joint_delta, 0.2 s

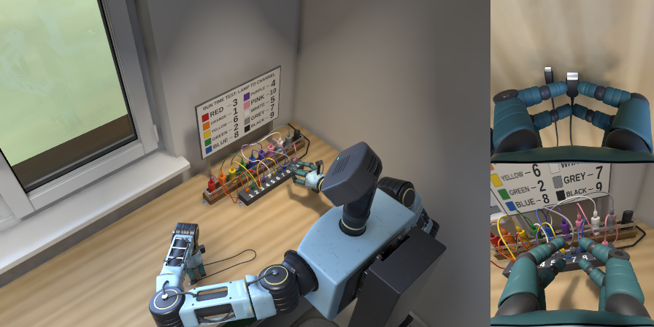R joints -26 30 -2 130 -21 -29 147, 498 -279 118, 98 -1 -20, -4 -99 -17, 19, tips 19 -18 131, 19 17 131, -19 18 131, -19 -18 131. L joints 73 62 -92 105 77 -76 -150, 445 276 17, 0 0 -100, 97 -26 0, 10, tips 19 13 108, 19 -13 108, -19 -7 109, -19 6 109. Torso joints 677. Base. Camera -267 610 1294, 55 -45 -70, -64 -77 -2

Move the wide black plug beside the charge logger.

Rt500501501i500500500m500500500r500500500 L500503502504501498526490t500498499i500502499m500504497r500496497 B500500500
